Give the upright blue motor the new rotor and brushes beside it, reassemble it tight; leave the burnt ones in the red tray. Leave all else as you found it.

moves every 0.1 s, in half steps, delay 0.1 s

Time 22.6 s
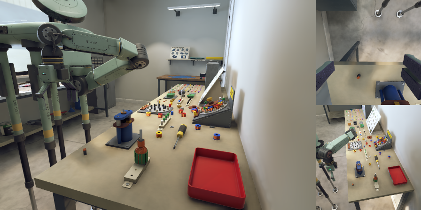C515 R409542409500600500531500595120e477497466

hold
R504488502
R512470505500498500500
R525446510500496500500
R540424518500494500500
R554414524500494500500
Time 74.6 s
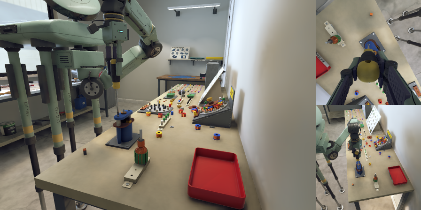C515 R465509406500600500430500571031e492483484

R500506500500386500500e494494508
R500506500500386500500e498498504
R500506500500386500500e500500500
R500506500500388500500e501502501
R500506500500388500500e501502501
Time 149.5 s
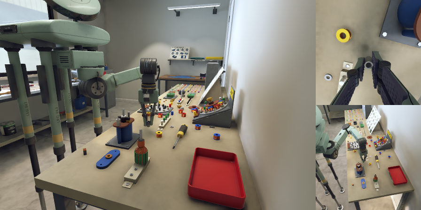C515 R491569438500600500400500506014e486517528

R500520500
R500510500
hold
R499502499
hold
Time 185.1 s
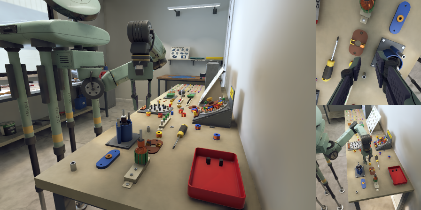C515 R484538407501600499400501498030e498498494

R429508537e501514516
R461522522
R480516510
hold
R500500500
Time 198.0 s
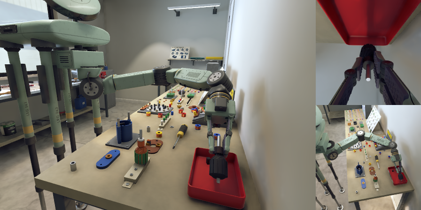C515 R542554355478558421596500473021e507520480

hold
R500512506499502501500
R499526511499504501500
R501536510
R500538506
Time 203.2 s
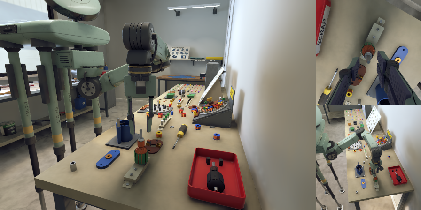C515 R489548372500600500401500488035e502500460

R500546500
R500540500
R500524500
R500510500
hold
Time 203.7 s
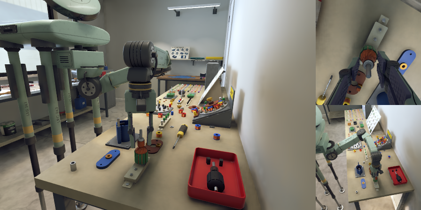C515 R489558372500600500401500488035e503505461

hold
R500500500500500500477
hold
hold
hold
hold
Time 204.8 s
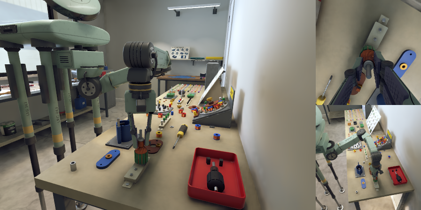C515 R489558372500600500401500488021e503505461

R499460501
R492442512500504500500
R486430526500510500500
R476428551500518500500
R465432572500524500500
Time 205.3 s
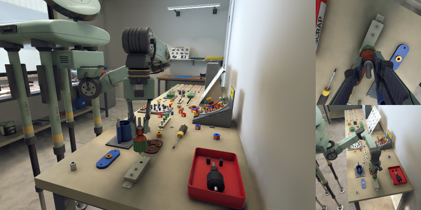C515 R488547375500600500400500491021e502500463

R459442583500528500500
R456450588501530501500
R454460593501532501500
R454472595501534501500
R454490593501532501500
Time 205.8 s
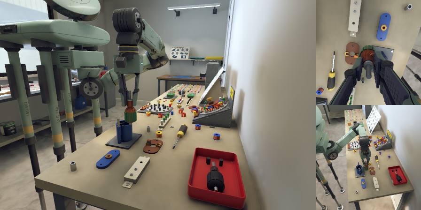C515 R477532397500600499402500518021e500497481

R459506586503530500500
R472520558503520500500e495516548
R484528528501510501500e488498538
R492520510e489492521
hold
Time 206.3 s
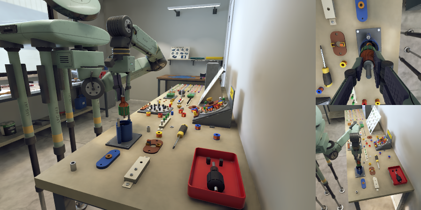C515 R468535416500600500408500539021e498501496

hold
hold
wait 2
R503498500
hold
R500498500
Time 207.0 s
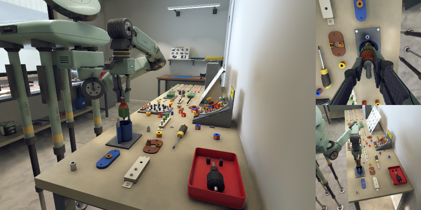C515 R468536416500600500408500539021e498500497

hold
hold
R500512500
R500528500
R500534500
R499532501
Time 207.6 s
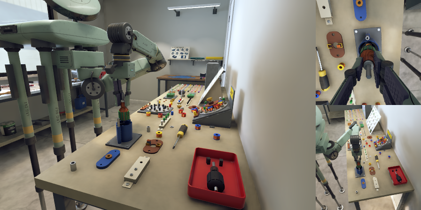C515 R468540416500600500408500539021e498502497

R499526501
R500516500
R500508500
R500504500
R500504500
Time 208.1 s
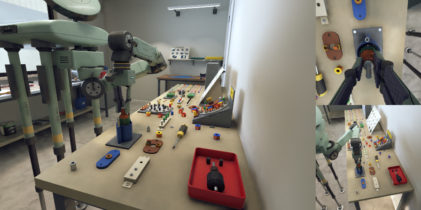C515 R468546416500600500408500539021e499505498

R500504500
R500502500
hold
hold
R499512501
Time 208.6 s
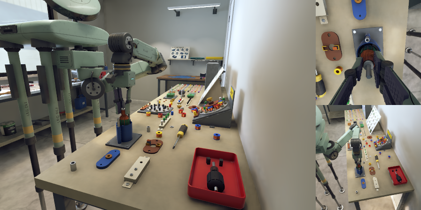C515 R468547416500600500408500539021e499505498

R499526501
R500532500
R500530500
R500520500
R500508500
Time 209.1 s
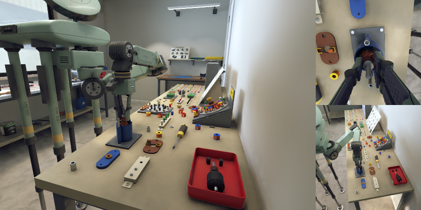C515 R468555416500600500408500539021e500508499

hold
hold
R500502500500500500514
hold
hold
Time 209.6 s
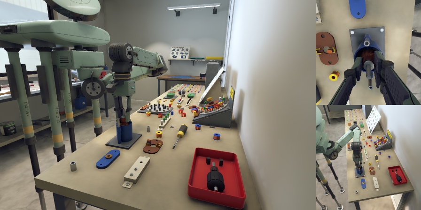C515 R468555416500600500408500539025e501509499

hold
hold
hold
R500488500
R500468500
R500450500
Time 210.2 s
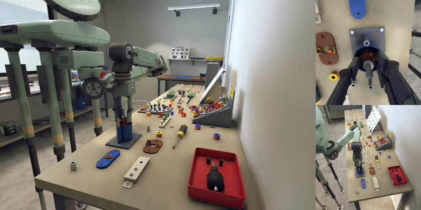C515 R468554416500600500408500539035e500509499

R500438500
R500442500
R500456500
R500472500
hold
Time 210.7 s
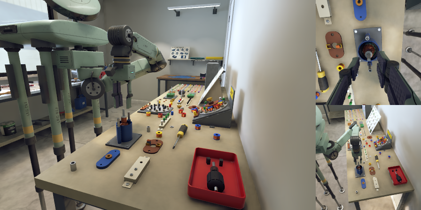C515 R468540416500600500408500539035e498502498

hold
hold
B500500504
B500500514
B500500529
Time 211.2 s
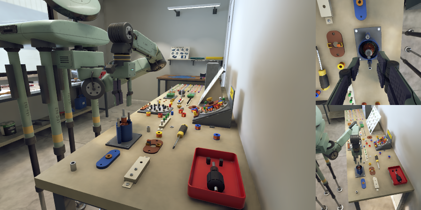C515 R469539417500600500408500538035e498502498

B500500543
B500500555
B500500563
B500500566
B500500568
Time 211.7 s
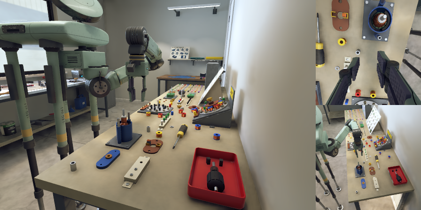C515 R481539438500600500402500520035e495502520

B500500564
B500500557
B500500545
B500500533
B500500517
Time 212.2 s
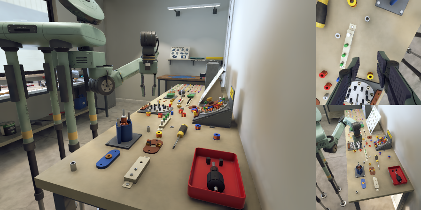C515 R490539463500600500400500499035e486502549

hold
hold
R499486511500488500486 B500500500
R499470528500474500500
R496464552500452500500
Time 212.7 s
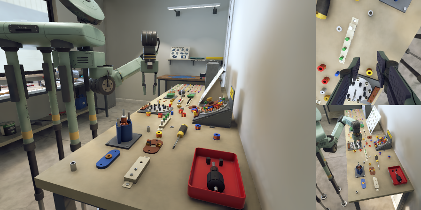C515 R491537467500600500400500490030e483501553

R495470569500436500500
R496476579500424500500
R495482580500424500500
R496486582501422501500
R497490581501424501500
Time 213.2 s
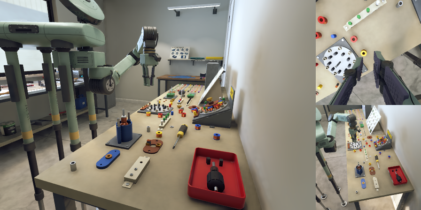C515 R490530487500600499426500433021e461496567

R496494582501422501500
R495498580500424500500
R496502582501422499500e415508520
R496506582503422500500e427514518
R496510582501424501500e430514512
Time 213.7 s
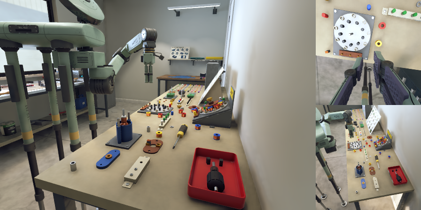C515 R489529510501600499492499400021e435496575

R496514582501424501500e425506506
R496520579500424500500
R496526579501424499500
R495534580503424500500
R495544580501426501500e448516499
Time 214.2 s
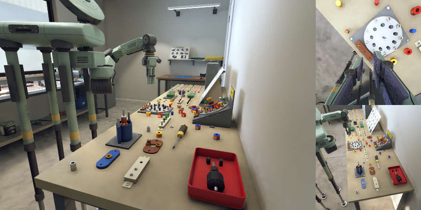C515 R488535532500600500561500420021e414497576

R496562579500424500500e453526502
R496578573501430499500e462536505
R497594559501444499500e468546510
R498600540501462499500
R500582521503480500500
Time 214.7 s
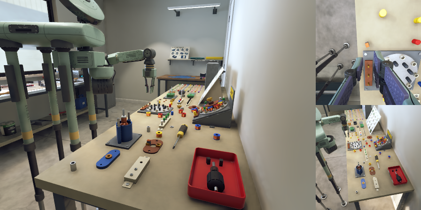C515 R487555551500600499596500471021e402505577

R501556507501492499500
R500528500
R500510500500500500500
hold
hold
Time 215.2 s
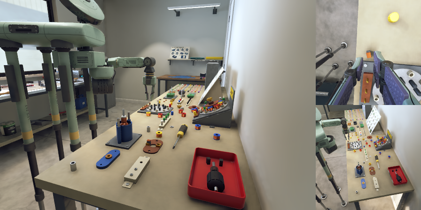C515 R487566553500600500598500478021e400510578

R501510501500486500500
R503524503500472500500
R503534503500478500500
R501534501501490499500
R500524500
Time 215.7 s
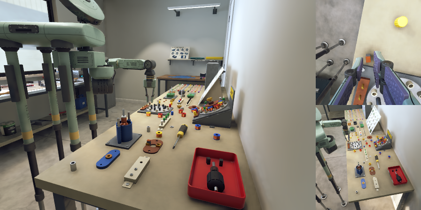C515 R487572554500600500600500492021e400511579

R501510501500500500487
hold
R500500500
hold
hold
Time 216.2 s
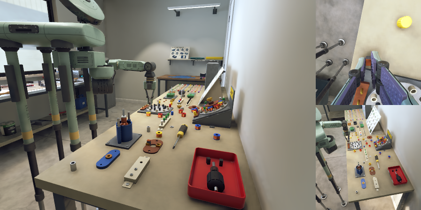C515 R487574554500600500600500493010e401512579

hold
R500498500
R500486500
R500470500
R500450497
R500430492500502500500
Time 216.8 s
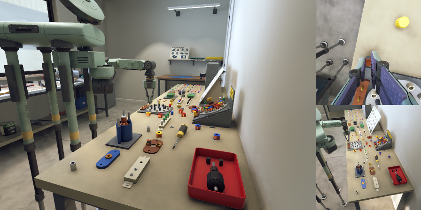C515 R487571554500600500600500493010e400510578

R502410479501508501500
R505398463500514503500e523456490
R507400442500520503500e537460493
R507416424500526503500e558478502
R510432407500532506500e580488508
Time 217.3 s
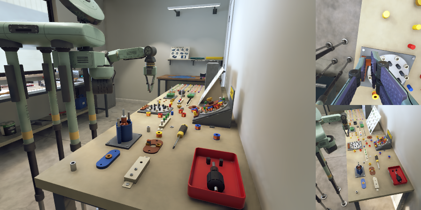C515 R488546546499600501599501483010e405500576

R511448396501536507500e596486505
R513462389501538507500e609490501
R510476386501538507500e619494495
R512486382503540506500e623484481
R512494382503540506500e622480468
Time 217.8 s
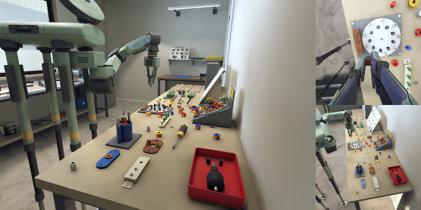C515 R491533517495600504587506452010e431496576

R513502380501540504500e620476454
R513508380501540504500e612470439
R513512380503542503500e627490431
R512516384503540503500e627504423
R514522385503540503500e619506411
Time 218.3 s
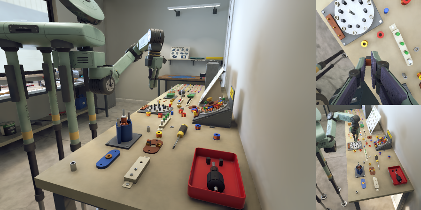C515 R494533485493599510562512423010e464490561

R513524386503540503500e615518401
R513526386503538503500e600516393
R513532383504538502500e582508385
R513534386503538500500
R511536387503540500500
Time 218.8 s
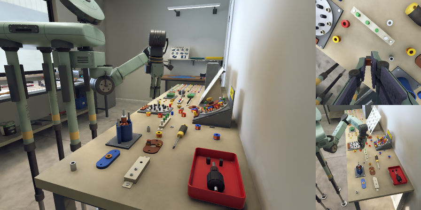C515 R497540453494598517530518406010e493492532

R514538387504540499500
R514542390504538499500
R514546390503538500500e533530384
R514548393501536499500e524534389
R512552397503534497500e514536393
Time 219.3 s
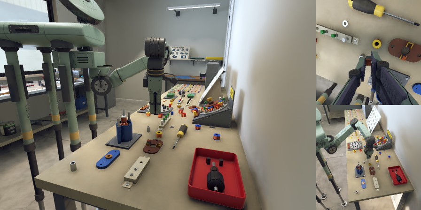C515 R499550423501597523494523403010e505496499

R513554407503532497500e504532402
R511550431501524499500e496516430
R509540459500516497500e496508463
R505522482
hold
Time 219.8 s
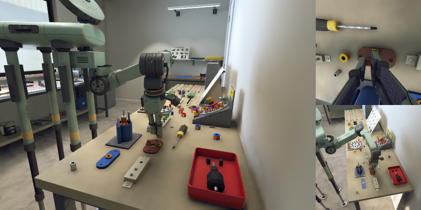C515 R501563402508596525470527408010e505502476

hold
hold
hold
hold
R501500501
hold
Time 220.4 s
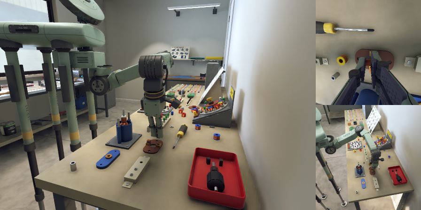C515 R502564401508597525470526408010e505503476

hold
hold
R497512497
R496524496500502500500
R497528497
